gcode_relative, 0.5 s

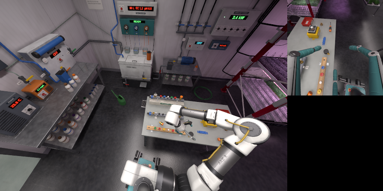R 388 -274 289, 10 -66 -74, -94 19 -30, 112, tips 0 -62 200, 54 31 200, -54 31 200. Base. Camera 49 17 1120, 58 18 -80, 30 -96 0

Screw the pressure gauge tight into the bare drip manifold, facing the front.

G91 G1 X23.5 Y-25.9 Z-43.1 A11.4 B2.0 C-3.5 S81.6
M100 (thumb) 0.0 8.2 0.0
M100 (index) -8.4 -4.4 -0.1
M100 (middle) 8.4 -4.4 -0.1
